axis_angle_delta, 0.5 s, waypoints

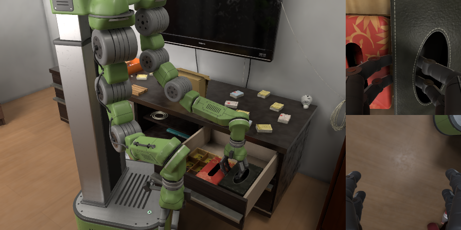R 319 -415 544, 0 0 -100, 0 100 0, 126, tips 18 -74 147, 18 74 147, -18 74 147, -18 -74 147. L 486 23 421, 0 0 -100, 92 -39 0, 30, tips 19 23 146, 18 -23 146, -18 -23 146, -18 22 146. Base. Camera 472 -1061 1271, -20 86 -47, 97 23 0

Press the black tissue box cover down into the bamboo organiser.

right position: 0.0 0.0 0.0
left position: 0.0 0.0 -0.1; rotation: -0.32 -0.94 0.11 0.2; gripper: 4.2; thumb: 0.0 0.7 0.0; index: 0.0 -0.7 0.0; middle: 0.0 -0.8 0.0; ring: 0.0 0.8 0.0
base: 0.0 0.0 0.0
